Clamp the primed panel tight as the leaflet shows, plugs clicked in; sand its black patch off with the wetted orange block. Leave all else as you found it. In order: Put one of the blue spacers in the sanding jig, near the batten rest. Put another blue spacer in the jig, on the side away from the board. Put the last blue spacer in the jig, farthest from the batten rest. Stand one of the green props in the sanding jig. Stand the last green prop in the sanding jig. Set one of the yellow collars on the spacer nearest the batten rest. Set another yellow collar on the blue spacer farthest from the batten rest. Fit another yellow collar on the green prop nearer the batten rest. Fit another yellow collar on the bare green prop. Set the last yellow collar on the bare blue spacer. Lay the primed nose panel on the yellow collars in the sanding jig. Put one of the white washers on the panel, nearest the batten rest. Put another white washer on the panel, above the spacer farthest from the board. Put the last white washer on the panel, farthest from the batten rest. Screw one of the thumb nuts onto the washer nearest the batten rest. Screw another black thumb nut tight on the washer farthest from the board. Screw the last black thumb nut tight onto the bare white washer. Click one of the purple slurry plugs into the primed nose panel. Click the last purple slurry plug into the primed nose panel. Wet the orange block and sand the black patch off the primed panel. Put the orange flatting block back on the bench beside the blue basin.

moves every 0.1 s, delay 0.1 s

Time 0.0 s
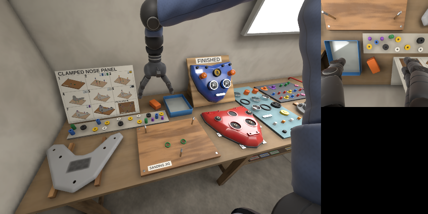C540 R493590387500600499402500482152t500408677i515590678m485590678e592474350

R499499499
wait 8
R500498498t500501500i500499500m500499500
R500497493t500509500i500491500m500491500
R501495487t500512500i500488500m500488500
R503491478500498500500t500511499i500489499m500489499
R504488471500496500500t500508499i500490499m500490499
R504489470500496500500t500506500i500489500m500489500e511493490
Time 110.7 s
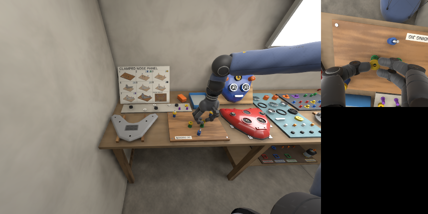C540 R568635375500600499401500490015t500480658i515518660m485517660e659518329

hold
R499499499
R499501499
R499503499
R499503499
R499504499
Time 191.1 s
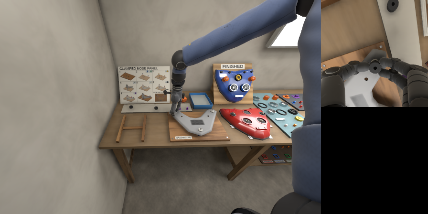C540 R524634397500600499535501594021t500477659i515520660m485520661e606489354

R498499498500513500500t500506498i500499499m500496498e514522506
R498499498500521500500t500509496i500496497m500493497e518532509
R499499499500532499500m500492496e517530508
R499499499500543499500t500508496i500494497m500491496
R498498499500548499500t500508497
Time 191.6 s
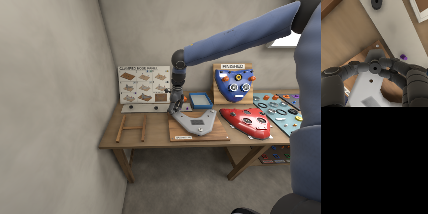C540 R524634397500600499564501577019t500478658i515519659m485520660e613500357

R498498500500549500500e505512503
R499498500501548500500
R499498500501548500500
R499499500500549500500e504512503
R499498500500549500500
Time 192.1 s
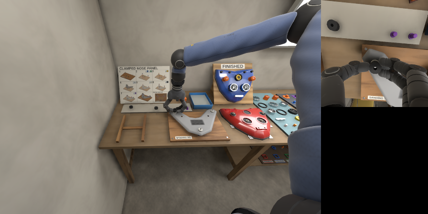C540 R524634398500600500600500506019t500478658i515519659m485520660e616507358

R499499500500549500500
R499499500500547500500e501504501
R500498500500545500500
R499498500500547499500e502504501
R500499500500548500500
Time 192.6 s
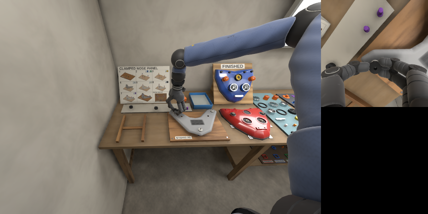C540 R524634398500600500560500420019t500478658i515519659m485520660e618510359

R500499500500548500500e503510502
R500499500500549500500
R500499499500549499500
R500499499500549500500e503509501
R500499499500549500500
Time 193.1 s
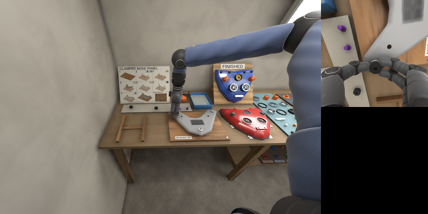C540 R524634398500600500474500403018t500478658i515519659m485520660e620515360

R500498499500549500500
R500499499500549500500e502510502
R499499499500549500500
R499499499500549500500
R499499499499549500500e503509501
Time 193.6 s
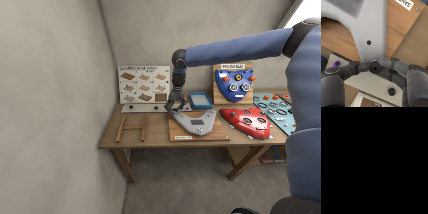C540 R525634398500600500407500462018t500478658i515519659m485520660e621519360

R499499499499549500500
R499499499500548500500
R499499499500548500500e502508501
R499499499500547500500
R499499499500545500500e499497500
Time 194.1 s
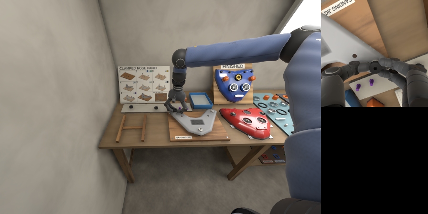C540 R525634397500600500414500550018t500478658i515519659m485520660e623523361

R499499499500544500500e497490499
R498498499500544500500
R499499499500540500500e498495499
R499499499500532500500e496487498
R499498499500520500500
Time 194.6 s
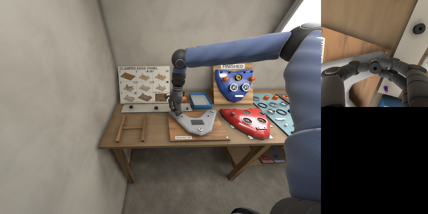C540 R524634397500600500477500597018t500478658i515519659m485519660e622520361

hold
hold
R500499499500498500500t500506498
R499499499500496500500t500503499i500498499m500496499
R500499499500489500500t500499500i500501500m500501500
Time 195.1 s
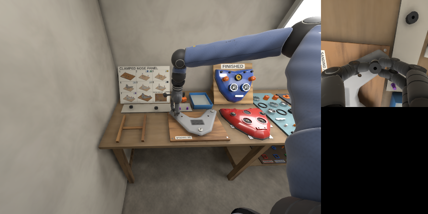C540 R524634397500600500494500600018t500478658i515519659m485519660e621518360

R500499499500481500500t500498500i500502500m500502500e500497499
R500499499500469500500t500497500i500503500m500503500
R500498499500458500500t500497500i500503500m500504500e498494499
R500498499500453500500t500496500i500505500m500505500
R499498499500452500500t500498500e498493499
